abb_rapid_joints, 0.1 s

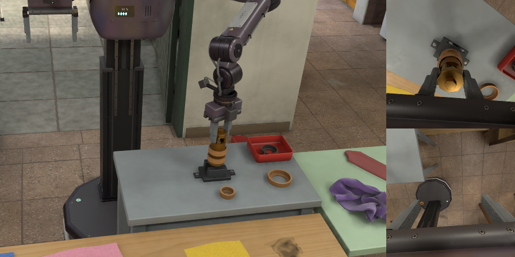R joints -16 146 33 100 -82 53 129, 448 -284 439, 0 0 -100, 0 -100 0, 110. L joints 103 31 -117 81 -71 14 165, 559 194 149, 0 -1 -100, -43 90 -1, 42. Torso joints 802. Base. Camera 1930 -336 1094, -80 26 -53, 26 96 8
T_ROB_R: MoveAbsJ [-16.2,146.3,32.8,100.0,-81.7,52.8,129.5], vmax, fine, tool0;
T_ROB_R: g_MoveTo 110.0;
T_ROB_L: MoveAbsJ [103.2,30.8,-117.1,81.0,-71.1,14.1,165.1], vmax, fine, tool0;
T_ROB_L: g_MoveTo 41.9;
Set_torso [802.2];
Set_base [0.0,0.0,0.0];

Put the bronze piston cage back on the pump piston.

T_ROB_L: MoveAbsJ [103.0,30.6,-117.0,81.0,-71.1,14.0,165.3], vmax, fine, tool0;
T_ROB_L: g_MoveTo 32.0;
Set_base [0.0,0.1,0.0];
